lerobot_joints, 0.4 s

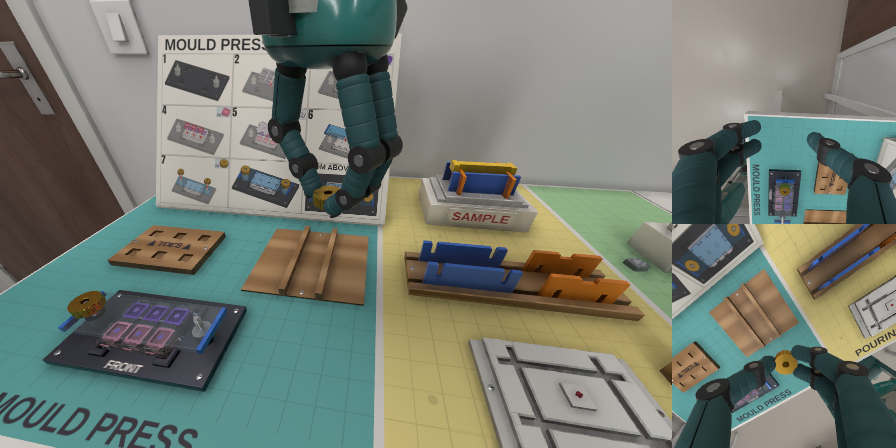R joints 90 43 -72 110 91 -90 -133, 385 -49 147, 0 -1 -100, -78 -63 0, 16, tips 0 -17 145, 12 16 146, -12 17 146. L joints 62 77 -49 99 -92 93 15, 451 366 139, 0 1 -100, 94 -35 0, 50, tips 0 34 146, 12 -33 146, -12 -32 146. Torso joints 487. Base. Head -12 34. Camera 195 -18 241, 81 -17 -57, -20 -98 0
{"right_j1.pos": 89.9, "right_j2.pos": 42.5, "right_j3.pos": -71.5, "right_j4.pos": 109.5, "right_j5.pos": 90.7, "right_j6.pos": -90.0, "right_j7.pos": -133.3, "right_grip.pos": 13, "right_thumb_x.pos": 0.0, "right_thumb_y.pos": -17.0, "right_thumb_z.pos": 145.0, "right_index_x.pos": 11.5, "right_index_y.pos": 16.0, "right_index_z.pos": 145.9, "right_middle_x.pos": -11.5, "right_middle_y.pos": 16.8, "right_middle_z.pos": 146.2, "left_j1.pos": 61.7, "left_j2.pos": 76.6, "left_j3.pos": -48.7, "left_j4.pos": 99.1, "left_j5.pos": -91.7, "left_j6.pos": 92.7, "left_j7.pos": 15.4, "left_grip.pos": 39, "left_thumb_x.pos": 0.0, "left_thumb_y.pos": 34.1, "left_thumb_z.pos": 145.5, "left_index_x.pos": 11.5, "left_index_y.pos": -33.1, "left_index_z.pos": 146.3, "left_middle_x.pos": -11.5, "left_middle_y.pos": -32.5, "left_middle_z.pos": 146.3, "t1.pos": 486.5, "forward.pos": 0.0, "left.pos": 0.0, "turn_left.pos": 0.0, "pan.pos": -11.6, "tilt.pos": 34.4}

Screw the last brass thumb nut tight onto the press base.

{"right_j1.pos": 93.4, "right_j2.pos": 24.2, "right_j3.pos": -73.1, "right_j4.pos": 98.5, "right_j5.pos": 88.2, "right_j6.pos": -89.5, "right_j7.pos": -151.2, "right_grip.pos": 1, "right_thumb_x.pos": 0.0, "right_thumb_y.pos": -6.6, "right_thumb_z.pos": 141.3, "right_index_x.pos": 11.5, "right_index_y.pos": 8.5, "right_index_z.pos": 143.1, "right_middle_x.pos": -11.5, "right_middle_y.pos": 7.1, "right_middle_z.pos": 142.5, "left_j1.pos": 61.7, "left_j2.pos": 76.6, "left_j3.pos": -48.7, "left_j4.pos": 99.1, "left_j5.pos": -91.7, "left_j6.pos": 92.6, "left_j7.pos": 15.4, "left_grip.pos": 40, "left_thumb_x.pos": 0.0, "left_thumb_y.pos": 34.5, "left_thumb_z.pos": 145.6, "left_index_x.pos": 11.5, "left_index_y.pos": -32.6, "left_index_z.pos": 146.3, "left_middle_x.pos": -11.5, "left_middle_y.pos": -32.7, "left_middle_z.pos": 146.2, "t1.pos": 486.5, "forward.pos": -0.1, "left.pos": 0.0, "turn_left.pos": 0.0, "pan.pos": -11.5, "tilt.pos": 34.4}
